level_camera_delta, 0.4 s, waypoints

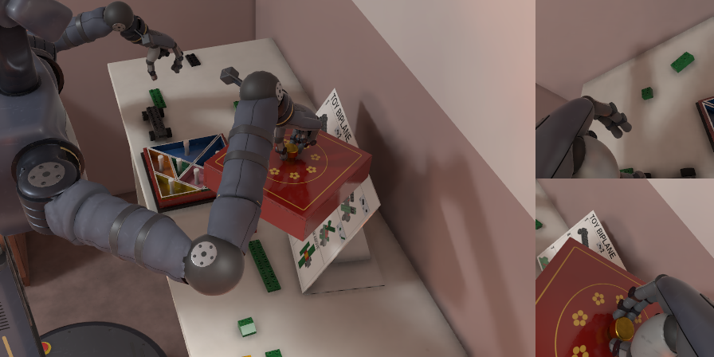R 54 914 1107, -3 100 1, 71 1 70, 21, tips 14 28 124, 25 62 125, 7 65 126, -10 43 56, -22 42 51. L -265 1102 1660, 0 100 0, -79 0 -61, 50, tips 15 -14 125, 24 -79 125, 6 -79 125, -10 -40 66, -21 -39 60. Camera 1304, 1 67 75, 100 -1 0

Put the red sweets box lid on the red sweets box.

R444544565502477502485t505531488i497485494m499483492r500499500l500500500 L500500500500500500499t500500500i500500500m500500500l501500500
